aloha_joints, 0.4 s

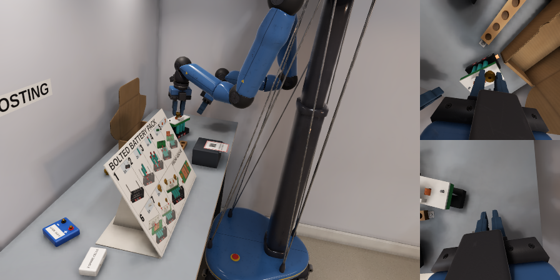R joints -3 -21 114 0 -68 0, 395 -200 93, 42 2 -91, 5 -100 0, 13. L joints -29 11 94 0 -101 150, 464 2 145, 6 -4 -100, 86 51 3, 24. Torso joints 804. Base. Camera 119 1269 652, 13 -89 -44, -98 -19 10
[-0.506, 0.194, 1.646, 0.004, -1.763, 2.616, 0.26, -0.049, -0.374, 1.995, 0.000, -1.183, -0.002, 0.13, 0.804, 0.000, 0.000, 0.000]

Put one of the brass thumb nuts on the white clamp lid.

[-0.479, 0.346, 1.410, 0.001, -1.755, 2.818, 0.20, -0.050, -0.376, 1.997, -0.001, -1.182, -0.001, 0.13, 0.804, 0.000, 0.000, 0.000]
